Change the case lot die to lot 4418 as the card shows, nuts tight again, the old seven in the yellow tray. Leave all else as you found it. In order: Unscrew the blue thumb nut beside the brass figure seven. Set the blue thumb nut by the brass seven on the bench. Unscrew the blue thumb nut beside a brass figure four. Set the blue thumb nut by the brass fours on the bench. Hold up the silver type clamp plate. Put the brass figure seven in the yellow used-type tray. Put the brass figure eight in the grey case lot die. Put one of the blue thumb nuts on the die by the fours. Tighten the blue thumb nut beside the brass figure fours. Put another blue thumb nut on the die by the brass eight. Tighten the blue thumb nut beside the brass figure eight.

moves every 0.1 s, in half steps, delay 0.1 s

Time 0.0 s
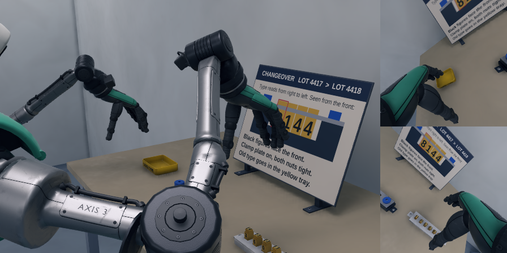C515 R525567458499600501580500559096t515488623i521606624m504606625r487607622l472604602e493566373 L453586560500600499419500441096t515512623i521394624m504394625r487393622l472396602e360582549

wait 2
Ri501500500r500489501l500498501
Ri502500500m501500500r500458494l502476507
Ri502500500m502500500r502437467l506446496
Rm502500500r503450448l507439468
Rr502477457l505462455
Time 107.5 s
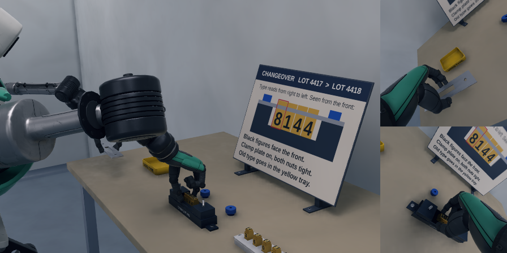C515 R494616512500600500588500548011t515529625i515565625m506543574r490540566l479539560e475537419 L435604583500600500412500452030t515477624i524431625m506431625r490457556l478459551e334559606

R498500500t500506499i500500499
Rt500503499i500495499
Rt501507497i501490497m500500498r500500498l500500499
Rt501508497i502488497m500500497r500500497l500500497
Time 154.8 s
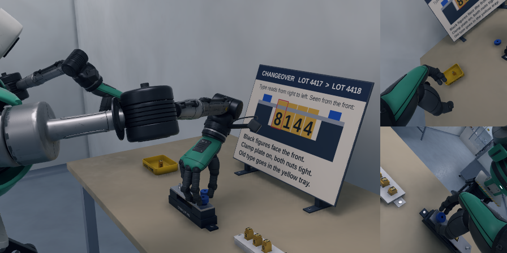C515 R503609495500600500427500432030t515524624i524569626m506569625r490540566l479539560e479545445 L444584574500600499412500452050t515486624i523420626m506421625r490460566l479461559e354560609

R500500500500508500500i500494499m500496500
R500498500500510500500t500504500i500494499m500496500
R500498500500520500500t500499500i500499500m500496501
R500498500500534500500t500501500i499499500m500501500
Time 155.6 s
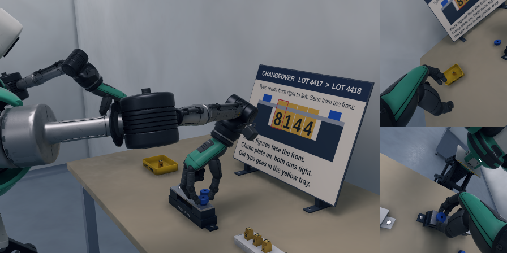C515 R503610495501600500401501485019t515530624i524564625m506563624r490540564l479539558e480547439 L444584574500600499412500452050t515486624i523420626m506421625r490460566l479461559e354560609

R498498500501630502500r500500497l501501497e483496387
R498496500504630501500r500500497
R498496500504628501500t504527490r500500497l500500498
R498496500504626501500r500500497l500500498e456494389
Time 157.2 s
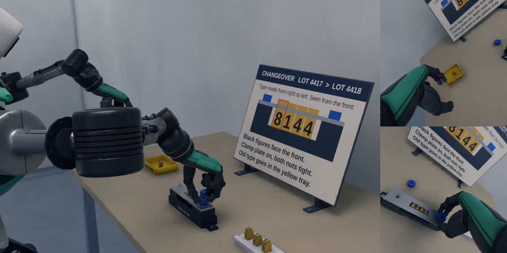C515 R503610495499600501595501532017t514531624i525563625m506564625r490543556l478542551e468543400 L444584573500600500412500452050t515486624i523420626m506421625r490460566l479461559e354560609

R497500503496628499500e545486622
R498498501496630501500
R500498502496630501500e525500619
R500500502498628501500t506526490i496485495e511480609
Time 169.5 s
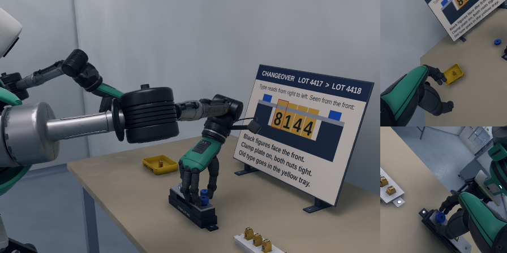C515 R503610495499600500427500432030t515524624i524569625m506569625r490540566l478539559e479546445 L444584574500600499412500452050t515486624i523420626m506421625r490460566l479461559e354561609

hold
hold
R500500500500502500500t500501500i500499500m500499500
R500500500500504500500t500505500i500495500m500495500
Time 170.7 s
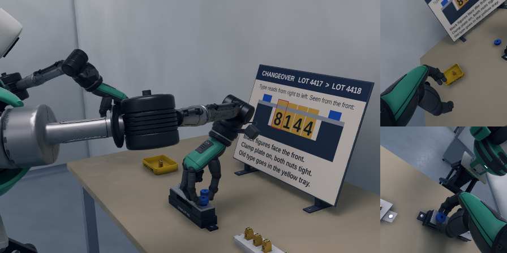C515 R503610495501600500404501472019t515529624i524564625m506563625r490540565l479540558e480548439 L444584574500600499412500452050t515486624i523420626m506421625r490460566l479461559e354561609

R498498500504620501500r500500497l500500498
R498496500504620501500l500500498e479492390
R498496500504618501500r500500497l500501498
R498496500502618500500
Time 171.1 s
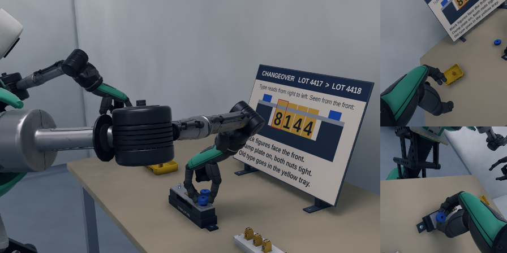C515 R503610495501600499414501551018t515530624i524563625m506562625r490540561l479540555e477548420 L444584573500600499412500452050t515486624i523420626m506421625r490460566l479461559e354561609

R496496499504618501500r500501497l500501498e457494402
R496496501504614501500
R496496501504604501500
R495496503502592500500r500501498l500501498e471482456
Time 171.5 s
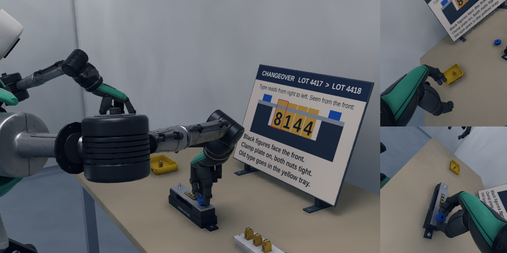C515 R503610495500600499478501598018t514530624i524563625m506562625r490540558l478541553e469546401 L444585573500600499412500452050t515486624i523420626m506421625r490460566l479461559e354561609

R493496503502584500500
R493496503502582500500e486498482 Le498496500
R493498503500580500500r499502499e496518491 Le500500500
R493498503500584500500
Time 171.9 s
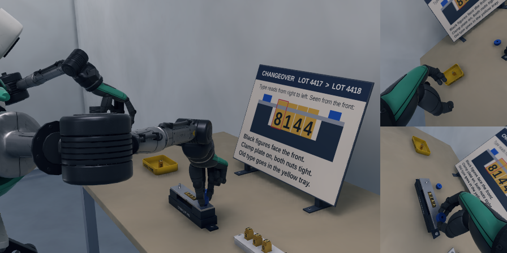C515 R503610495499600500539501592018t513530624i524563625m506563625r490541556l478542551e465544395 L444584573500600499412500452050t515486624i523420626m506421625r490460566l479461559e354560609

R495498503500592500500
R495498503500600500500
R495498503498608500500t508526490m500487494
R497498503498614500500
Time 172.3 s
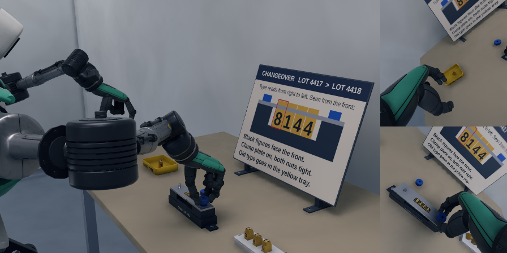C515 R503610495499600501586501551018t513531624i524563625m506564625r490543556l478542551e467546398 L444584573500600499412500452050t515486624i523420626m506421625r490460566l479461559e354560609

R497498503496618499500e547480608
R497498503496620499500
R497498503496620499500e532494616
R500498502498618500500e522502608
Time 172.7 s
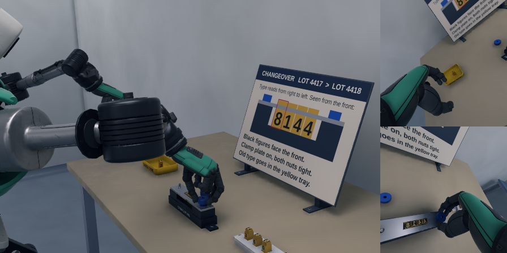C515 R503610495499600501596501473018t516531624i524564625m506563625r490543556l478542551e476543417 L444584573500600500412500452050t515486624i523420626m506421625r490460566l479461559e354560609

R500498502498618501500e511482603
R500498502498618501500e500462597
R500498502498604501500e491450580
R500498500500582502500e491464557
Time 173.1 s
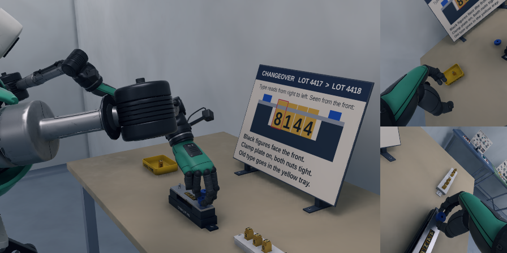C515 R503610495500600501547501412018t515531624i524564625m506563625r490543556l478542551e479540436 L444584574500600500412500452050t515486624i523420626m506421625r490460566l479461559e354560609

R500498500500550500500
Ri497485495
hold
hold
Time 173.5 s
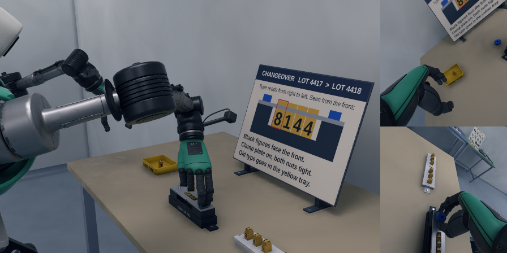C515 R503610495500600500509500400018t512531624i525564625m506564625r490543556l478542551e478536444 L444584574500600499412500452050t515486624i523420626m506421625r490460566l479461559e354560609

Rt507521493i497488496m499489496
Rt503508498i499496499m500496499
Rt500499500i500501500m500501500
Rt500499500i500501500
Rt500499500i500502500m500502500
Rt501498500i500502500m500502500
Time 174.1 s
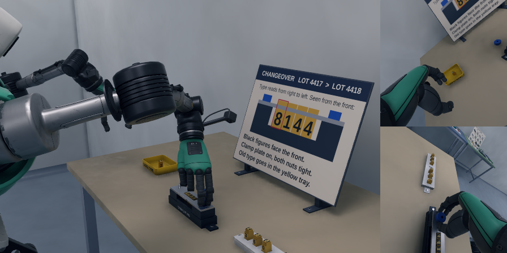C515 R503610495500600500509500400022t512528624i525565625m506565625r490543556l478542551e478536444 L444584574500600499412500452050t515486624i523420626m506421625r490460566l479461559e354560609

Rt501495500i500505500m500505500r500500501l500500501
Rt502491500i499509500m500508500r500498504l501498503
Ri499507500r500499503l501497504
Rt502496500r500498506l500499504
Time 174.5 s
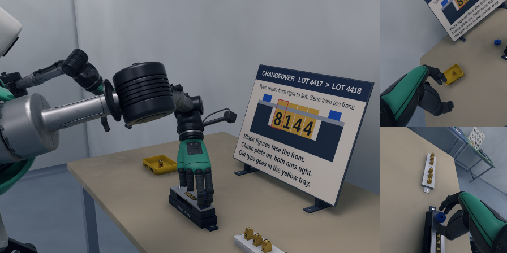C515 R503610495500600500509500400035t513522624i525573625m506572625r490541558l478541553e478536444 L444584574500600499412500452050t515486624i523420626m506421625r490460566l479461559e354560609

Rl500499502
Rr500500504l500500502
Rr500500502l501500502
Rr500500502
R500496500r500500502l501500502
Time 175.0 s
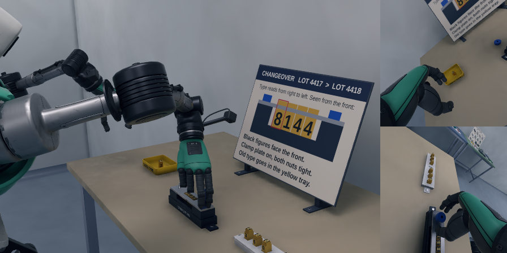C515 R503610495500600500509500400040t515520624i524575625m506574625r490540564l478539557e478536444 L444584574500600499412500452050t515486624i523420626m506421625r490460566l479461559e354560609

R500492500
R500484500
R498476500l500500501e496480499
R498468500500498500500e489464504
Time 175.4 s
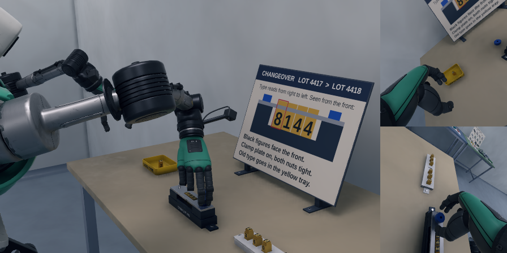C515 R503608495500600500509500400040t515520624i524575625m506574625r490541566l479539559e478535444 L444584574500600499412500452050t515486624i523420626m506421625r490460566l479461559e354560609

R500468502500478500500e488460499
R500474508500454500500
R501480521500426500500
R502488535500408500500
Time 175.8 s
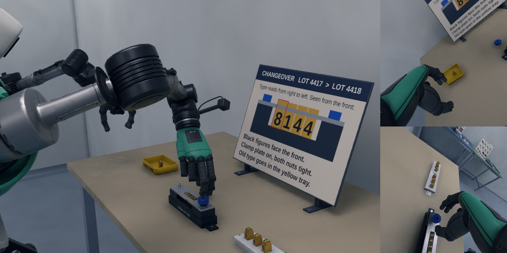C515 R503602496500600500530500404040t515520624i524575625m506574625r490541566l478539559e476529443 L444584574500600499412500452050t515486624i523420626m506421625r490460566l479461559e354560609

R502492552499398498500
R502498560499396498500
R503502564500396498500
R503502564500396500500e501502469
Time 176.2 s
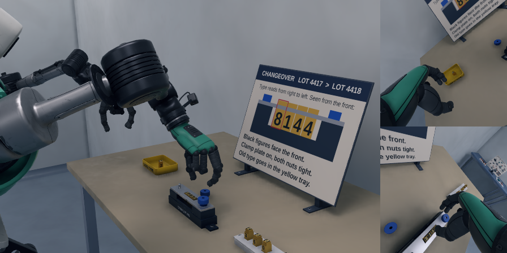C515 R504601507500600499584500446040t515520624i524575625m506574625r490541566l478539559e475526440 L444584574500600499412500452050t515486624i523420626m506421625r490460566l479461559e354560609

R503500564502396499500e499500469
R503500564502394499500e500504465
R503502564502394499500e504516466
R504504563502396499500e506522475
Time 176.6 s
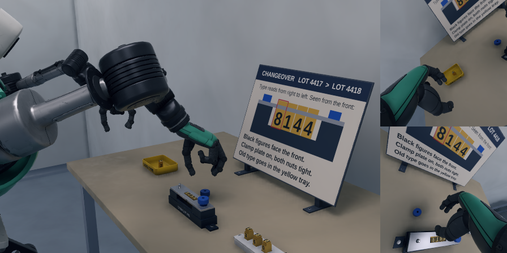C515 R504602520500600499599500516040t515520624i524575625m506574625r490541566l478539559e475527434 L444584574500600499412500452050t515486624i523420626m506421625r490460566l479461559e354561609

R506514555502396499500e508530475
R506524545502398499500e510536484
R504532528502414499500e511542486
R505532514504432499500e509536488
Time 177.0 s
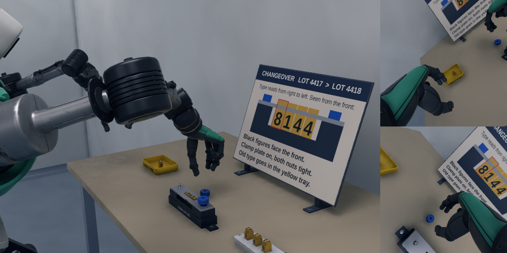C515 R505606530501600498564501577040t515520624i524575625m506574625r490541566l478539559e476532430 L444584574500600499412500452050t515486624i523420626m506421625r490460566l479461559e354561609

R503532503504452501500
R502524500502468500500
R500512500502484500500
R500504500
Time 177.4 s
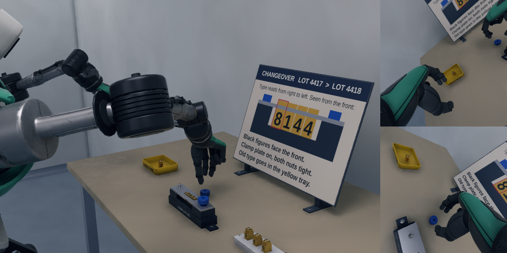C515 R505611531501600500538500593040t515520624i524575625m506574625r490541566l478539559e478538429 L444584574500600499412500452050t515486624i523420626m506421625r490460566l479461559e354561609

hold
hold
hold
R500516500
R500532500
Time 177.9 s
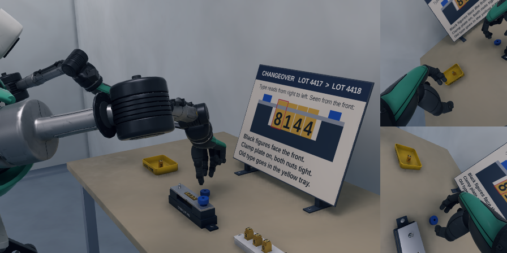C515 R506611531501600500537499593040t515520624i524575625m506574625r490541566l478539559e478539429 L444584574500600499412500452050t515486624i523420626m506421625r490460566l479461559e354561609

R500542500
R500540500
R500534500
R500524500e502502511
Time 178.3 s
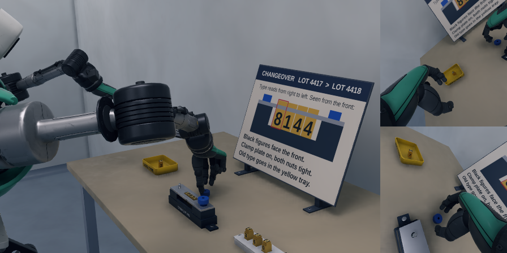C515 R506619531500600500537500593040t515520624i524575625m506574625r490541566l478539559e479542430 L444584574500600499412500452050t515486624i523420626m506421625r490460566l479461559e354561609

R500512500e501500506
R500504500500500500500
hold
hold
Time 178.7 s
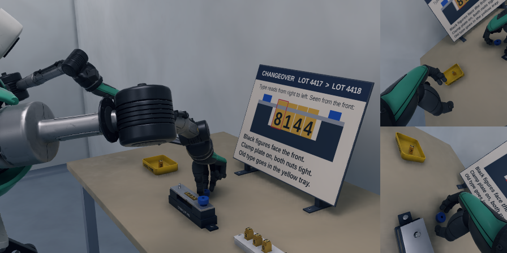C515 R506622531500600500537500593040t515520624i524575625m506574625r490541566l478539559e479543431 L444584574500600499412500452050t515486624i523420626m506421625r490460566l479461559e354560609

hold
Rt500504500i500495500m500495500
R500498502
Rt500504500i500495500m500495500
Rt500503500i500495500m500495500
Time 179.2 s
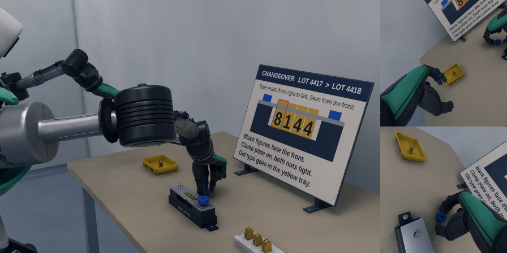C515 R506622531500600500537500593033t515522624i524571625m506571625r490541566l478539559e479543431 L444584574500600499412500452050t515486624i523420626m506421625r490460566l479461559e354560609

Rt500503500i500495500m500495500
Rt500503500i500495500m500495500
Rt500503500i500495500m500495500
Rt500503500i500495500m500495500
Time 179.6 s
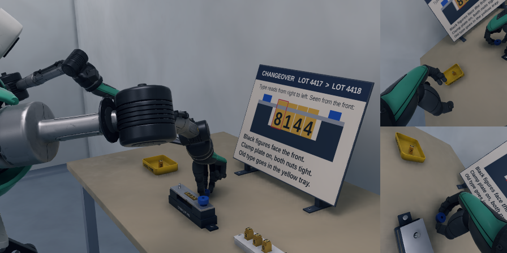C515 R506622532500600500537500593024t515526624i524565625m506565625r490541566l478539559e479543431 L444584574500600499412500452050t515486624i523420626m506421625r490460566l479461559e354560609

R500494500t500499500i499494500m500494500
R500490498t501509498i499496499m500496498r500500499l501500499
R500482500t502521494i498492497m499492496r500500497l501500497
R498474500500496500500t503531489i498489495m499490494
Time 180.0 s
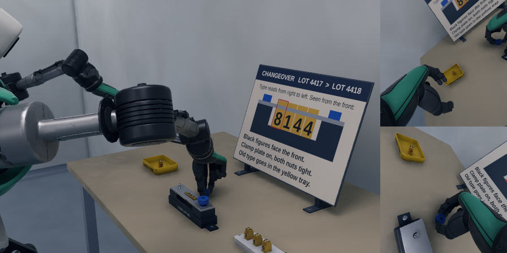C515 R506621531500600500537500593021t515525624i524561626m506560626r490541566l479539559e479543431 L444584574500600499412500452050t515486624i523420626m506421625r490460566l479461559e354560609

R498464500500476500500t503528490m499489494r500500497l501500497
R500460500498452500500t502528490i498485495m500487494r500500497l500500498
R502454500498430500500t502527491m500486494l500500498e505552497
R500448500500416500500t502527490i497485495r500500497l500500498e507562514
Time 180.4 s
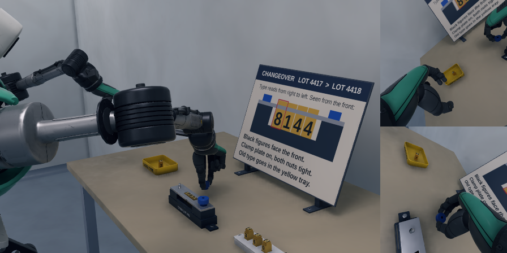C515 R505615531500600500522500598018t515529624i524562625m506561625r490540562l479539556e479544429 L444584574500600499412500452050t515486624i523420626m506421625r490460566l479461559e354560609

R497450495500406500500
R489458493500398498500r500501497l500501498
R480470489499394498500
R471482485498392500500
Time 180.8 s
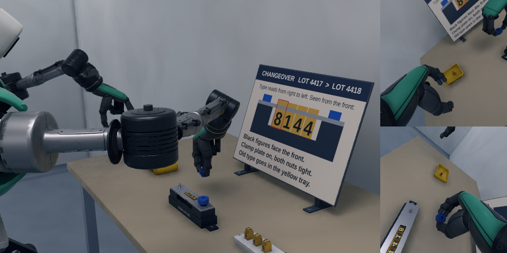C515 R505605531500600500461500592018t515529624i524562626m506561625r490540559l479540553e480553435 L444584573500600499412500452050t515486624i523420626m506421625r490460566l479461559e354560609

R467490482498392500500t503527490r500501498l500501498e494498585
R464498479498390500500e489488582
R464498479497390497500e486484579
R462502479497392497500r500502499l500501500e485490572
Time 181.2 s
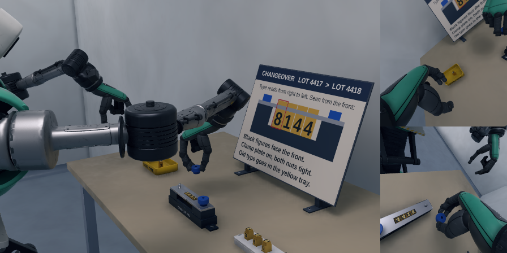C515 R499603527500600502409499541018t515529624i524562626m506561625r490542556l478541551e479553450 L444584574500600499412500452050t515486624i523420626m506421625r490460566l479461559e354560609

R464502479497392497500e483490562
R466504480497392497500e486490552
R471508483495404497500e487484540
R480510487495422497500e489474530
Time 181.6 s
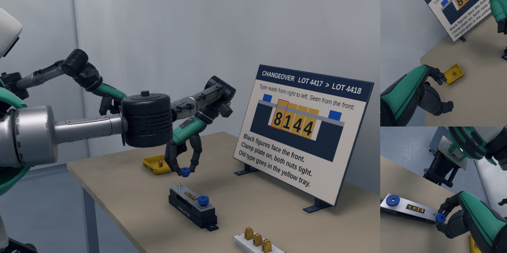C515 R491603523500600502405500468018t515529624i524562626m506561625r490543556l478542551e476551461 L444584574500600499412500452050t515486624i523420626m506421625r490460566l479461559e354560609

R490508491496444499500e489472520
R495508495498462500500e492480515
R499506498498478500500
hold
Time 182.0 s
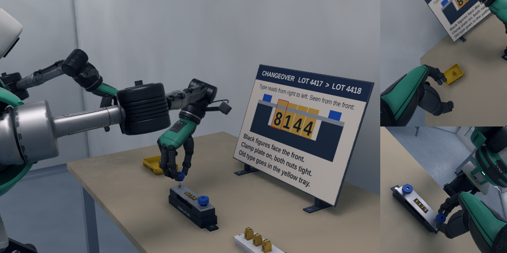C515 R489605522499600500427500431018t515529624i524562626m506561625r490544556l478542551e475547465 L444584574500600499412500452050t515486624i523420626m506421625r490460566l479461559e354560609

hold
hold
R500502500
R499506498
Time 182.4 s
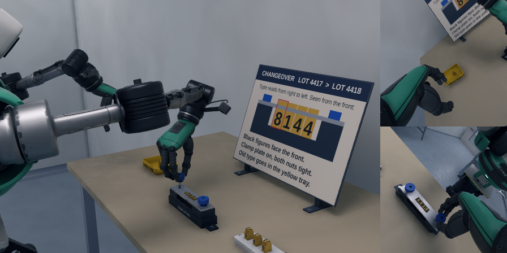C515 R489605522500600500430500428018t515529624i524562626m506561625r490544556l478542551e474547466 L444584574500600499412500452050t515486624i523420626m506421625r490460566l479461559e354560609

R499510498
R499510498
R500510500
R500510500
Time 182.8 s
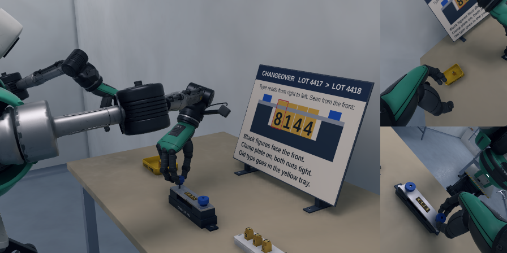C515 R488607521500600500430500429018t515529624i524562626m506561625r490544556l478542551e475548466 L444584574500600499412500452050t515486624i523420626m506421625r490460566l479461559e354560609

R500510500
R500508500
hold
R500502500
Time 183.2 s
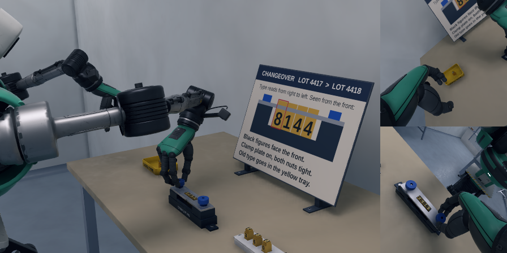C515 R488609521500600500430500429018t515529624i524561626m506561625r490544556l478542551e475549466 L444584574500600499412500452050t515486624i523420626m506421625r490460566l479461559e354560609

hold
hold
R500500500500514500500
R500500500502536500500
R500500500502570500500e515506464
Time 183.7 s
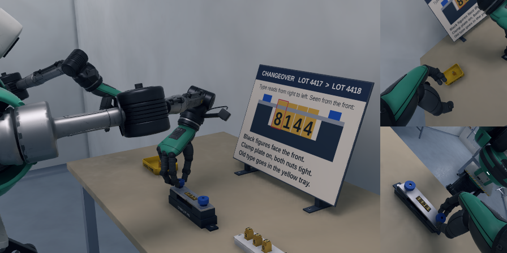C515 R488609521500600499426499433018t515529624i524562626m506561625r490544556l478542551e475549466 L444584574500600499412500452050t515486624i523420626m506421625r490460566l479461559e354560609

R498500500502600500500
R500500500502616500500e524502413
R500500500502620500500
R500500500502620500500e516494389
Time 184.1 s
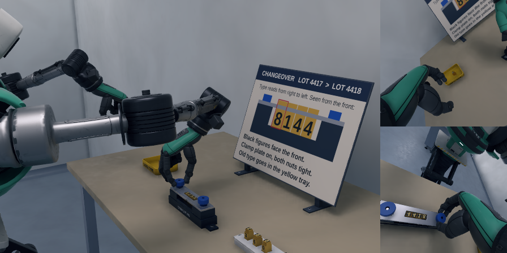C515 R488609521500600500400500494018t515529624i524561626m506561625r490544556l478542551e478550455 L444584574500600499412500452050t515486624i523420626m506421625r490460566l479461559e354560609

R500500500501620502500
R500500500503620503500e498486385
R500500500504620501500
R500500500502618500500e483462408
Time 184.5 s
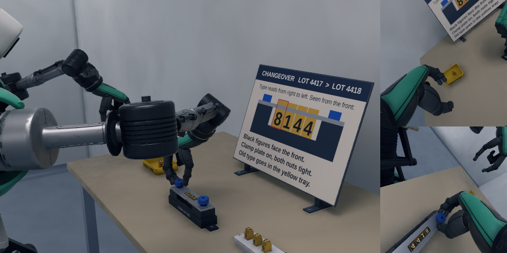C515 R489609522500600499428501570018t515529624i524561626m506561625r490544556l478542551e480549433 L444584574500600499412500452050t515486624i523420626m506421625r490460566l479461559e354561609

R498500500502614500500e479442433
R498500500502598500500
R498500500502582500500e480432481
R498500500502572500500
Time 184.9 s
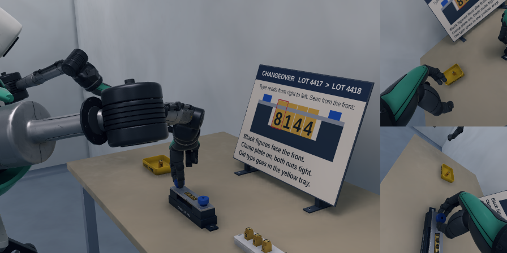C515 R489609522500600499494501600017t514529624i524561625m506561625r490544556l478542551e476539419 L444584574500600499412500452050t515486624i523420626m506421625r490460566l479461559e354560609

R496502499500570500500e489458504
R496502499500568500500e498494500
R496502499500570500500t506527490e508524502
R497504497498578500500e516544510
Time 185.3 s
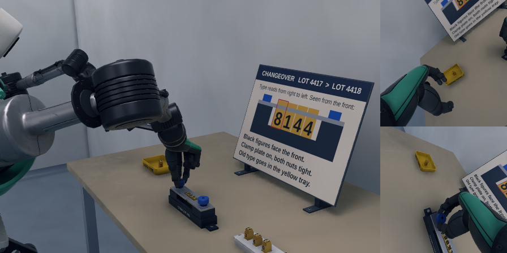C515 R489609522500600500541500591017t513529624i524561625m506562626r490544556l478542551e474531419 L444584574500600499412500452050t515486624i523420626m506421625r490460566l479461559e354560609

R499504498498594500500e519540533 Le500502500
R499504498498610500500
R499504498498618500500
R499504498498620500500e509494609
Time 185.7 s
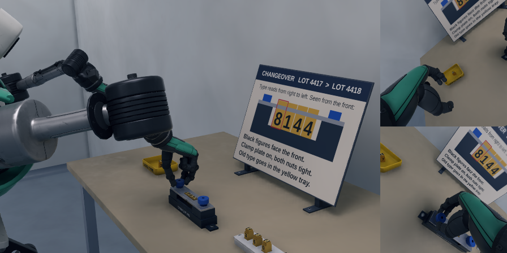C515 R489609521500600501589500546018t515529624i524562626m506561625r490544556l478542551e477538424 L444584574500600499412500452050t515486624i523420626m506421625r490460566l479461559e354561609

R499504496498620501500e500488615
R499504498498622501500
R499502498498622501500i497485494m499488495e489510606
R499502498496620501500e483504599
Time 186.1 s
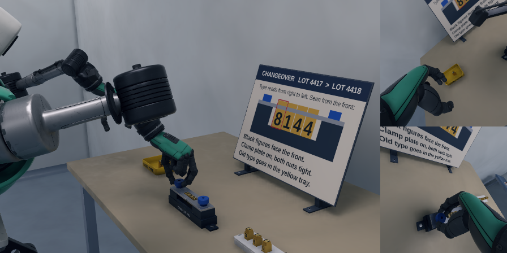C515 R489609521500600502594501465017t516529624i524561626m506561625r490544556l478542551e478537445 L444584574500600499412500452050t515486624i523420626m506421625r490460566l479461559e354560609

R498502500496620501500e470476594
R498500500498612501500e469476581
R498498500498590500500
R498500500500570502500
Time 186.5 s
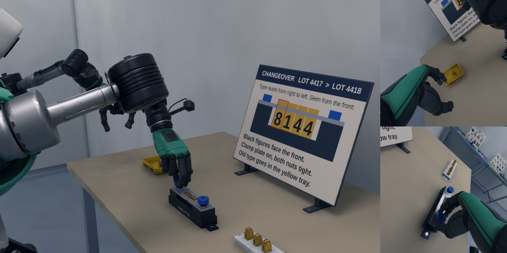C515 R489609521500600500541500409017t516528624i524561625m505560625r490544556l478542551e473535463 L444584574500600499412500452050t515486624i523420626m506421625r490460566l479461559e354561609

R498500500500558502500t502528490e490504526
R498500500500552502500e466456541 Le500500500
R498500500500534500500e465448535
R500498500500516498500
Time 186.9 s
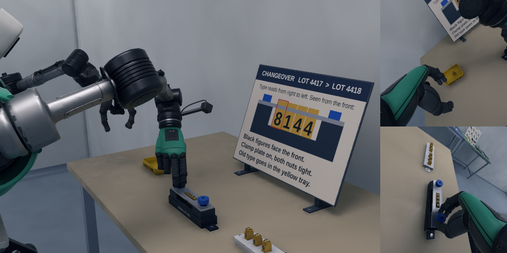C515 R488609521500600500503500400017t516528624i524561625m505560625r490544556l478542551e470533470 L444584573500600500412500452050t515486624i523420626m506421625r490460566l479461559e354561609

hold
hold
hold
R500498502500496500500t501516495i499492497m501494497
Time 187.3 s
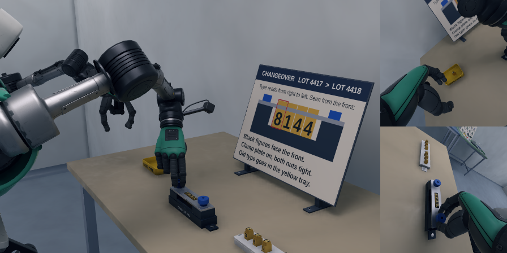C515 R488609521501600500499500400017t516528624i524561625m505560625r490544556l478542551e467530472 L444584573500600499412500452050t515486624i523420626m506421625r490460566l479461559e354561609

R500498502500490500500t500502500i500499500m500499500
R500498502500478500500t500499500i500501500m500501500
R500498502500462500500t500498500i500501500m499501500e494478492
R500500500500426500500t500498500i500501500m500501500e502474474
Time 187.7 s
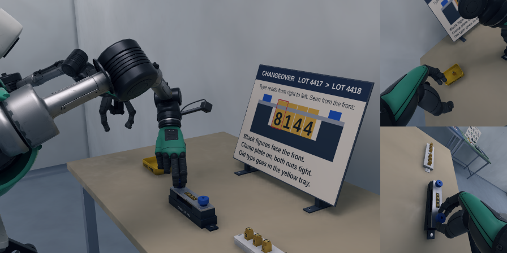C515 R488609521500600500510500400021t516527624i524564626m505562626r490544556l478542551e467529472 L444584573500600499412500452050t515486624i523420626m506421625r490460566l479461559e354561609

R500502498500394500500t500497500i500502500m500502500e519482445
R500502498500376500500t499496500i499505500m500507500r500499502l500499501e528488426
R500500498500372498500t499498500i499505499m501508499r500498506l501498505
R499500498500372498500t499500500i500503500m501505500r500498504l500499503
